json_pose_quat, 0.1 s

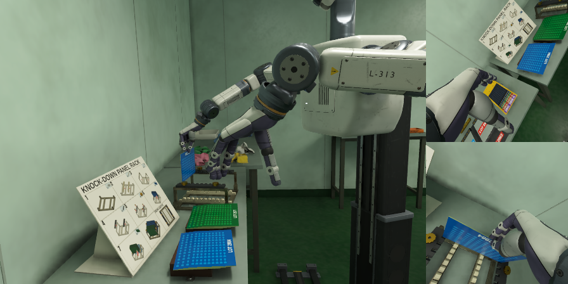R 441 -601 1065, 7 4 -100, 86 -51 4, 0, tips 14 40 124, 23 51 126, 6 52 125, -10 43 56, -22 42 50. L 477 294 1174, 0 0 -100, -64 77 0, 96, tips 15 12 123, 21 -106 124, 4 -106 125, -13 -107 122, -28 -104 102. Base. Camera 678 834 1336, -24 -96 -16, -97 25 -5
{"right": {"position": [0.441, -0.601, 1.065], "rotation": [0.001, -0.868, -0.496, -0.039], "gripper": 0.000, "thumb": [0.014, 0.040, 0.124], "index": [0.023, 0.051, 0.126], "middle": [0.006, 0.052, 0.125], "ring": [-0.010, 0.043, 0.056], "little": [-0.022, 0.042, 0.050]}, "left": {"position": [0.477, 0.294, 1.174], "rotation": [0.001, 0.340, -0.940, 0.002], "gripper": 0.096, "thumb": [0.015, 0.012, 0.123], "index": [0.021, -0.106, 0.124], "middle": [0.004, -0.106, 0.125], "ring": [-0.013, -0.107, 0.122], "little": [-0.028, -0.104, 0.102]}, "base": [0.000, 0.000, 0.000]}

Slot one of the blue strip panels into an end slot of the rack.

{"right": {"position": [0.442, -0.598, 1.062], "rotation": [-0.007, -0.868, -0.496, -0.029], "thumb": [0.018, 0.061, 0.115], "index": [0.021, 0.041, 0.121], "middle": [0.006, 0.044, 0.120]}}
